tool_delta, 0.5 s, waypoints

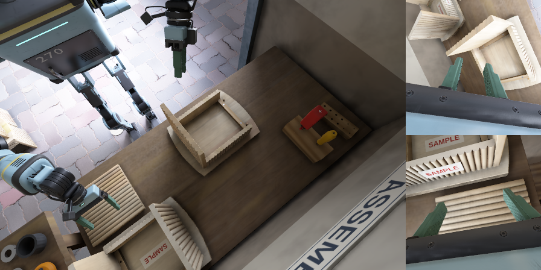R -409 780 -31, 38 77 -51, -80 0 -60, 100. L -97 498 380, -9 81 -58, 13 59 80, 37. Base. Camera 880, -6 94 33, 100 6 0

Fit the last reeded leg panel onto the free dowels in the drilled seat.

R507504582499501501500 L500500500 B500500500
